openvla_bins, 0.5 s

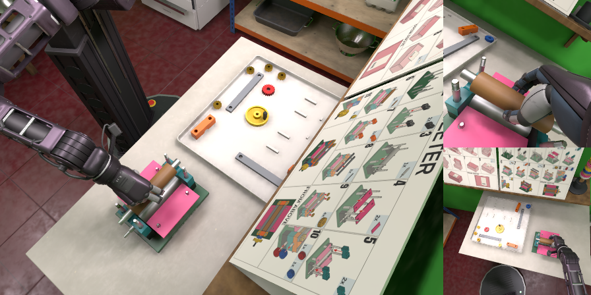R -165 98 729, 21 28 94, 78 53 -33, 30, tips 13 17 104, 20 60 106, 5 60 105, -9 35 47, -18 35 43. Base. Camera 802, -4 -48 -88

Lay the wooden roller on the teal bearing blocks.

129 131 133 128 128 128 49 128 128 128 128 128 128 128 128 128 128 128 128 128 128 128 128 128 128
